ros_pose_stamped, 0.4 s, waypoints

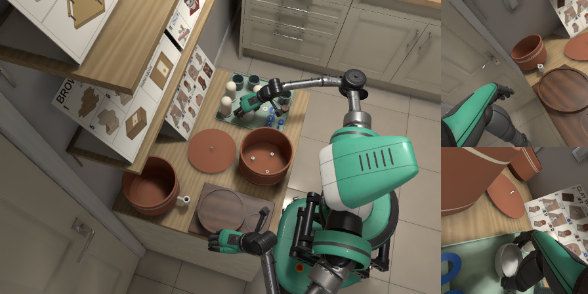R 532 -359 32, 14 -21 -97, 80 59 -1, 69, tips 16 5 124, 24 89 125, 6 89 125, -9 40 58, -21 40 52. L 445 275 230, 0 0 -100, -100 0 0, 96, tips 15 12 123, 21 -106 124, 4 -106 125, -13 -107 122, -28 -104 102. Base. Camera 396 550 1556, 12 -42 -90, -96 -27 0
right_pose: {position: {x: 0.5320, y: -0.3588, z: 0.0325}, orientation: {x: 0.446, y: 0.886, z: -0.063, w: 0.113}}
right_gripper: {position: 0.0693}
right_thumb: {thumb_x: 0.0156, thumb_y: 0.0048, thumb_z: 0.1245}
right_index: {index_x: 0.0238, index_y: 0.0892, index_z: 0.1253}
right_middle: {middle_x: 0.0063, middle_y: 0.0890, middle_z: 0.1254}
right_ring: {ring_x: -0.0095, ring_y: 0.0403, ring_z: 0.0579}
right_little: {little_x: -0.0211, little_y: 0.0398, little_z: 0.0525}
left_pose: {position: {x: 0.4453, y: 0.2755, z: 0.2299}, orientation: {x: 0.707, y: -0.707, z: 0.001, w: 0.001}}
left_gripper: {position: 0.0960}
left_thumb: {thumb_x: 0.0151, thumb_y: 0.0120, thumb_z: 0.1231}
left_index: {index_x: 0.0211, index_y: -0.1057, index_z: 0.1242}
left_middle: {middle_x: 0.0040, middle_y: -0.1062, middle_z: 0.1253}
left_ring: {ring_x: -0.0125, ring_y: -0.1069, ring_z: 0.1215}
left_little: {little_x: -0.0281, little_y: -0.1044, little_z: 0.1022}
base: {forward: 0.0000, left: 0.0000, turn_left: 0.000}

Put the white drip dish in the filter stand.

right_pose: {position: {x: 0.5281, y: -0.3512, z: 0.1170}, orientation: {x: 0.446, y: 0.886, z: -0.062, w: 0.114}}
right_gripper: {position: 0.0545}
right_thumb: {thumb_x: 0.0156, thumb_y: 0.0218, thumb_z: 0.1235}
right_index: {index_x: 0.0234, index_y: 0.0821, index_z: 0.1254}
right_middle: {middle_x: 0.0064, middle_y: 0.0809, middle_z: 0.1249}
right_ring: {ring_x: -0.0105, ring_y: 0.0413, ring_z: 0.0569}
right_little: {little_x: -0.0206, little_y: 0.0400, little_z: 0.0522}
left_pose: {position: {x: 0.4453, y: 0.2756, z: 0.2300}, orientation: {x: 0.707, y: -0.707, z: 0.001, w: 0.001}}
base: {forward: 0.0000, left: 0.0001, turn_left: 0.000}
